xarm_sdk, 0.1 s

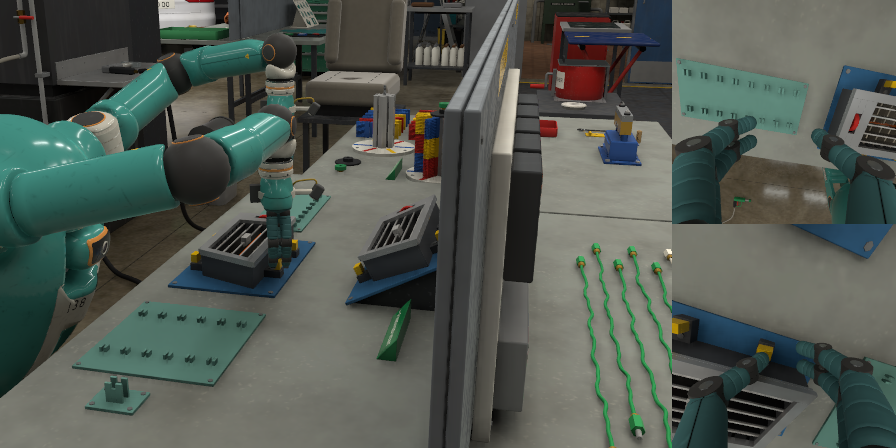R 472 68 55, 1 -3 -100, 22 -98 3, 29, tips 0 -25 145, 12 21 147, -12 21 147. L 435 399 143, 0 0 -100, -3 -100 0, 60, tips 0 39 145, 12 -38 147, -12 -38 147. Base. Camera 662 -1210 554, -6 94 -32, 100 7 0
right.set_servo_cartesian([472.4, 67.5, 55.4, 178.1, -0.2, 12.6])
right.set_gripper_position(198)
right.move_thumb(0.0, -25.2, 145.4)
right.move_index(11.5, 21.0, 146.6)
right.move_middle(-11.5, 21.4, 146.5)
left.set_servo_cartesian([434.8, 398.9, 143.3, -180.0, 0.0, -1.8])
left.set_gripper_position(403)
left.move_thumb(0.0, 39.1, 145.5)
left.move_index(11.5, -37.7, 146.5)
left.move_middle(-11.5, -37.9, 146.8)
base.move(0.0, 0.0, 0.0)

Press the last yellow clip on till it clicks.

right.set_servo_cartesian([472.4, 66.7, 39.3, 177.6, 0.1, 12.6])
right.set_gripper_position(181)
right.move_thumb(0.0, -23.1, 145.6)
right.move_index(11.5, 21.0, 146.7)
right.move_middle(-11.5, 21.5, 146.4)
left.set_servo_cartesian([434.8, 399.8, 142.9, -180.0, 0.0, -1.8])
left.set_gripper_position(405)
left.move_thumb(0.0, 39.0, 145.6)
left.move_index(11.5, -37.7, 146.7)
left.move_middle(-11.5, -38.2, 146.8)
base.move(0.0, 0.1, 0.0)
